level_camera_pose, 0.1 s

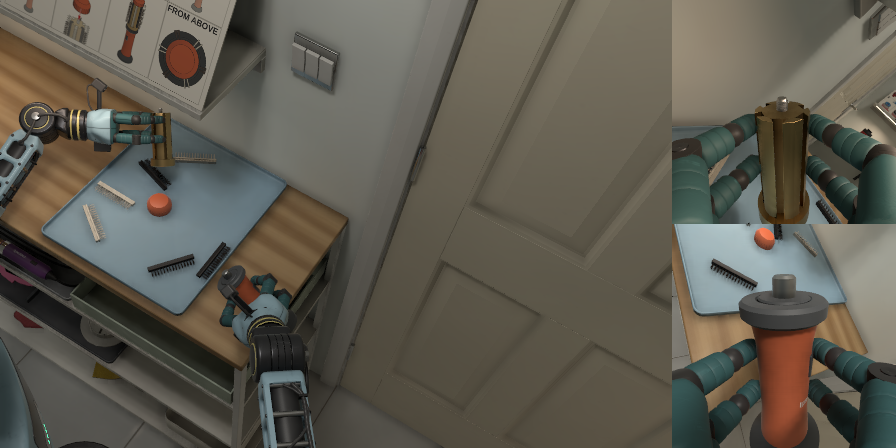R 1 1065 579, -19 63 75, 69 -46 56, 34, tips 19 -25 130, 19 25 130, -19 25 130, -19 -24 130. L -205 1091 960, 100 3 9, 9 -68 -73, 31, tips 19 22 130, 19 -25 131, -19 -24 131, -19 23 130. Base. Camera 1213, 11 81 57, 99 -13 0
R500766395481563575569454556034t500500500i500500500m500500500r500500500 L449773490600503509509432427031t500500500i500500500m500500500r500500500 B500500500

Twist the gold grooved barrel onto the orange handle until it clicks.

R501767397479563574565452559019t500529488i500453468m500454470r500544474 L451770481600506493503407464016t500470485i500547471m500545470r500456472
